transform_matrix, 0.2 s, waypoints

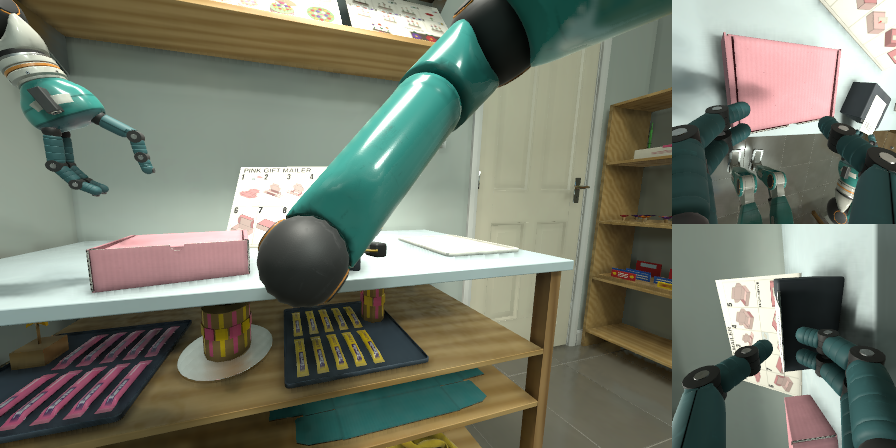R 591 -59 874, 97 -20 -10, -10 2 -99, 21, tips 0 -19 145, 12 19 146, -12 19 146. L 633 308 989, 28 -41 -87, 19 -87 46, 64, tips 0 42 146, 12 -39 147, -12 -40 147. Base. Head -8 6. Camera 183 -13 947, 98 -14 -11, -14 -99 0
right matrix: -0.206 -0.099 0.974 0.591 -0.979 0.022 -0.204 -0.059 -0.002 -0.995 -0.102 0.874; gripper: 0.021; thumb: 0.000 -0.019 0.145; index: 0.012 0.019 0.146; middle: -0.012 0.019 0.146
left matrix: 0.942 0.187 0.278 0.633 0.292 -0.866 -0.405 0.308 0.165 0.463 -0.871 0.989; gripper: 0.064; thumb: 0.000 0.042 0.146; index: 0.012 -0.039 0.147; middle: -0.012 -0.040 0.147
base: 0.000 0.000 0.000
head: -0.138 0.106

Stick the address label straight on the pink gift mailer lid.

right matrix: -0.205 -0.103 0.973 0.605 -0.979 0.023 -0.203 -0.062 -0.002 -0.994 -0.106 0.874; gripper: 0.018; middle: -0.012 0.018 0.146
left matrix: 0.942 0.187 0.280 0.633 0.293 -0.866 -0.406 0.308 0.166 0.464 -0.870 0.990; gripper: 0.057; thumb: 0.000 0.036 0.145; index: 0.012 -0.035 0.146; middle: -0.012 -0.035 0.146
base: 0.001 0.000 0.000
